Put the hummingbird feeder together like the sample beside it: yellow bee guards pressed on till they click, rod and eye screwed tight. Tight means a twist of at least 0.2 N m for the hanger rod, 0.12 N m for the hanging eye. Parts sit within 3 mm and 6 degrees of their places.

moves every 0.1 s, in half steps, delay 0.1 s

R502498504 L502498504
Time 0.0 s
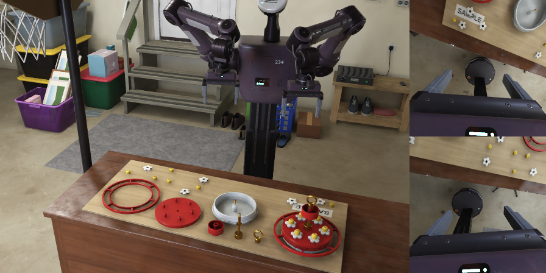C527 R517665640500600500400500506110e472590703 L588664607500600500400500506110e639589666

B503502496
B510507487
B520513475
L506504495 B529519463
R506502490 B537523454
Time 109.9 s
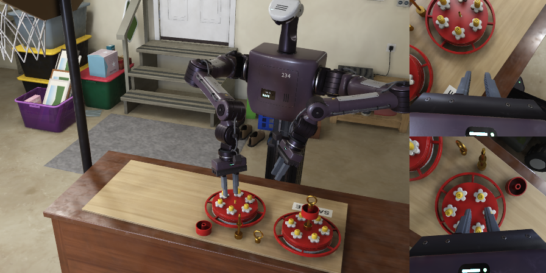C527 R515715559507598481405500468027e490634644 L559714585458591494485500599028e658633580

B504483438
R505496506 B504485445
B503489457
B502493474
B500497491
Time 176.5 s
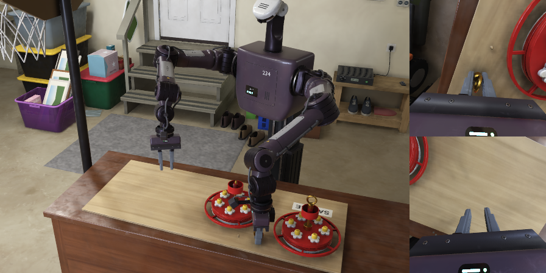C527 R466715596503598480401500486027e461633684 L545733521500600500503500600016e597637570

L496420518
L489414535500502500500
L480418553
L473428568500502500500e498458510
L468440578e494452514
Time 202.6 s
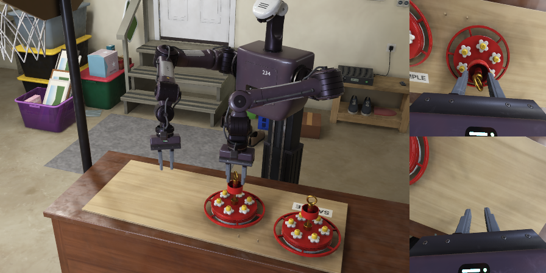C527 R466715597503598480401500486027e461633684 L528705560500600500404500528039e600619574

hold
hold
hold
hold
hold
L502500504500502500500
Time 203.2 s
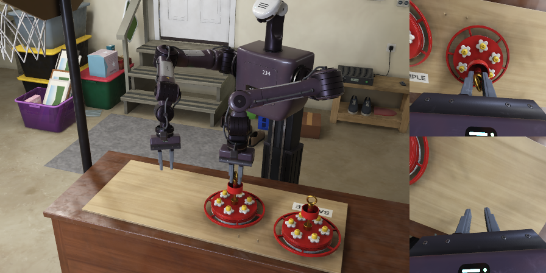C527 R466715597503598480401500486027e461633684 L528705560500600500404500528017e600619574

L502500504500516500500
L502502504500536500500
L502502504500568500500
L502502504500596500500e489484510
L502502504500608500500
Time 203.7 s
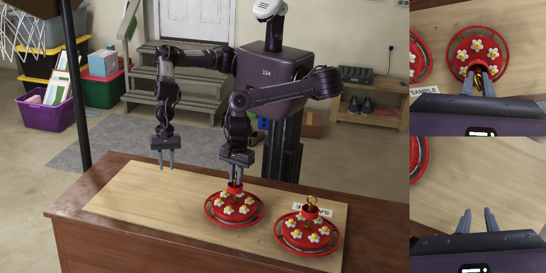C527 R466715597503598480401500486027e461633684 L528705560500600500428500570017e599617575

L502502504500610500500
L502502504500610500500e488480511
L502502504500610500500
L502502504500610500500e489492506
L502500504500610500500
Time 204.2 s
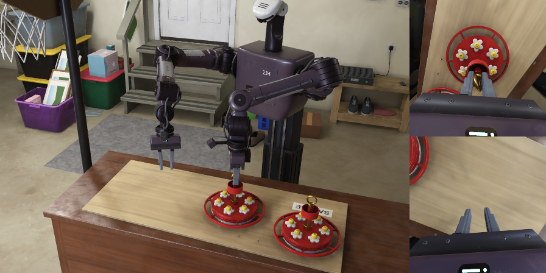C527 R466715597503598480401500486027e461633684 L528705560500600500524500597017e598612578

L502500504500610500500e493504499
L502500504500610500500
L502500504500610500500e492508497
L502500504500610500500
L502500504502610499500e490506498
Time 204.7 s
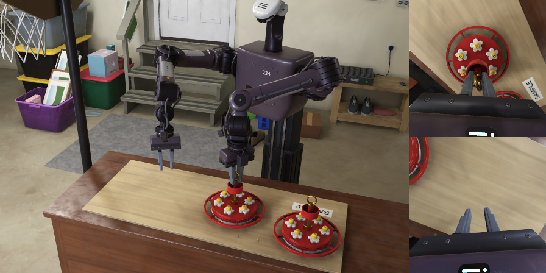C527 R466715597503598480401500486027e461633684 L528705560500600500596500528017e598611578

L502500504500610500500
L502500504500608500500e491504500
L502500504500610500500
L502500504500610500500e490506498
L502500504500610500500e491510496
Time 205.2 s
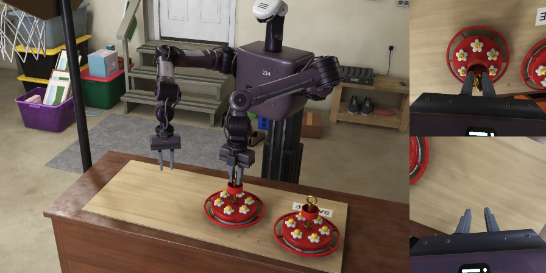C527 R466715597503598480401500486027e461633684 L528705560500600500573500431017e598611578

L504500503500608500500
L502500504500608500500e491504500
L502500504500610500500
L502500504500610500500e490506498
L502500504500610500500
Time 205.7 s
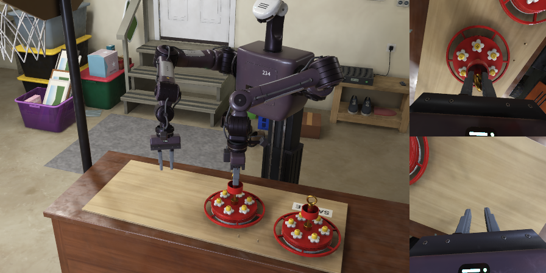C527 R466715597503598480401500486027e461633684 L528705560500600500478500402017e598611578

L504500503500608500500e492508497
L502500504500610500500
L502500504500610500500
L502500504500610500500
L502500504500602500500
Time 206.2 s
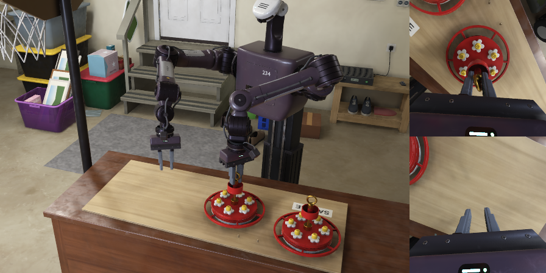C527 R466715597503598480401500486027e461633684 L528705560500600500405500470017e598609579

L502500504500562500500
L502500504500522500500
hold
hold
L504500503500498500523
hold
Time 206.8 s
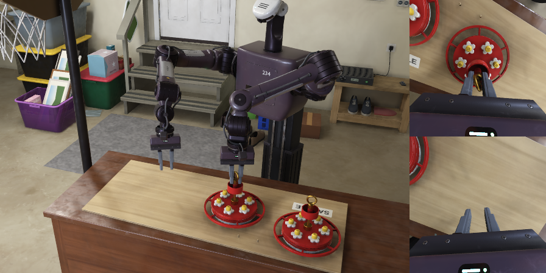C527 R466715597503598480401500486027e461633684 L528705560500600500400500498017e597607580

hold
hold
hold
hold
L499498503500494500500
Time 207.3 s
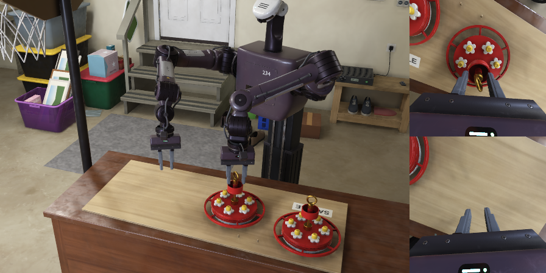C527 R466715597503598480401500486027e461633684 L529705560500600500400500497040e597607580

L499498503500456500500
L501498502500414500500
L503498501500396500500
L501498502500394500500
L501498502498394501500
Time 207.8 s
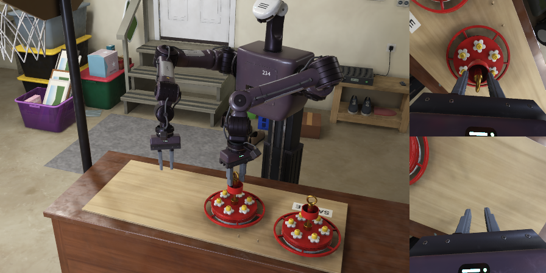C527 R466715597503598480401500486027e461633684 L528705560500600500428500431040e598612577

L502500504498394501500
L502500504500394500500
L501498502500394500500
L502498504500394500500e491512496
L502498504500394500500e490498503
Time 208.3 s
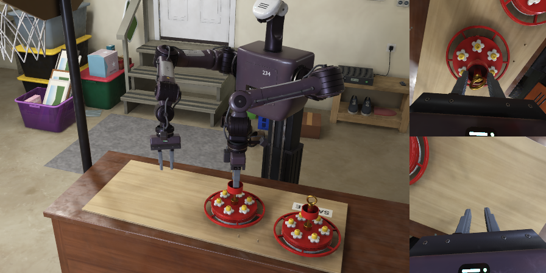C527 R466715597503598480401500486027e461633684 L528705560500600500521500402040e600618575

L500498504500394500500e488496504
L502498504500394500500e492498502
L501498502500392500500
L501498502500392500500e489502501
L503500501500394500500
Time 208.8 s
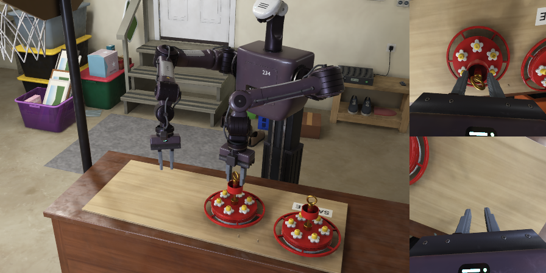C527 R466715597503598480401500486027e461633684 L528705560500600500594500466040e600617575

L501498502500402500500e491502500
L502500504500438500500
hold
L502498504499496498500
L502498504
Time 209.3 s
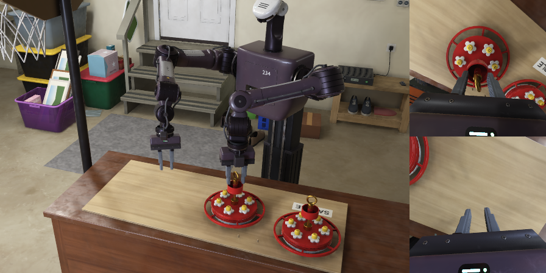C527 R466715597503598480401500486027e461633684 L528705560500600500599500513040e599617575

hold
L501500502500502500460
hold
L502498504
hold
